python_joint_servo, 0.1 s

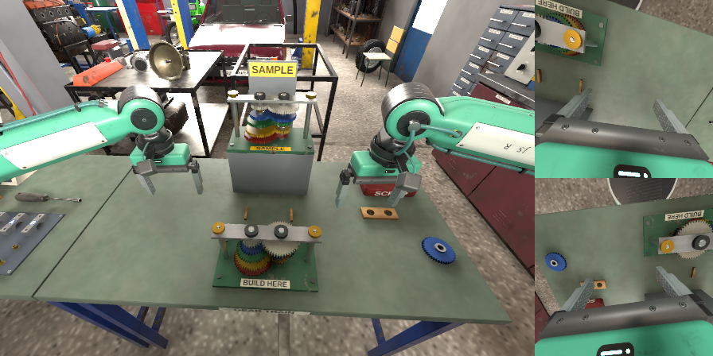R joints 98 57 -84 127 -79 97 -109, 445 -232 245, 0 0 -100, 0 100 0, 110. L joints 91 49 -82 114 94 -98 66, 521 214 218, 0 0 -100, 0 100 0, 110. Torso joints 660. Base. Camera 139 -3 606, 73 -2 -68, -3 -100 0
right.servo_j([1.713, 0.987, -1.474, 2.215, -1.379, 1.693, -1.897])
right.gripper.move(0.110)
left.servo_j([1.588, 0.856, -1.431, 1.994, 1.643, -1.705, 1.145])
left.gripper.move(0.110)
torso.move(0.660)
base.move(0.000, 0.000, 0.000)

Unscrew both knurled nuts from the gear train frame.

right.servo_j([1.710, 0.918, -1.475, 2.235, -1.385, 1.678, -1.732])
right.gripper.move(0.070)
left.servo_j([1.596, 0.833, -1.416, 2.036, 1.665, -1.719, 1.082])
left.gripper.move(0.070)
